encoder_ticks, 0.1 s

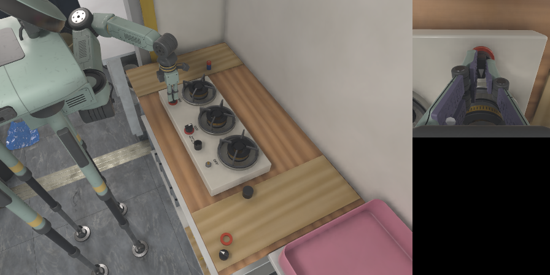R joints -75 106 74 138 67 89 -55, 530 13 906, 0 0 -100, 16 99 0, 10. Torso joints 621. Base. Camera 145 -810 1763, 34 51 -79, 82 -57 -1
1192,3257,2891,3615,2814,3055,1422,10,621,0,0,2048

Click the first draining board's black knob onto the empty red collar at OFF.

1192,3257,2891,3615,2814,3055,1422,23,621,0,0,2048
